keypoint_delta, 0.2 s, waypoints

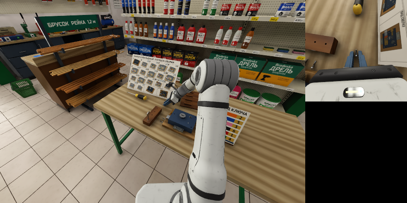R 96 548 638, -58 80 17, 29 0 96, 14. Base. Camera 563, 0 64 77, 100 0 0

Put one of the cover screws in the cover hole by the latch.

R500500500504500513496500486
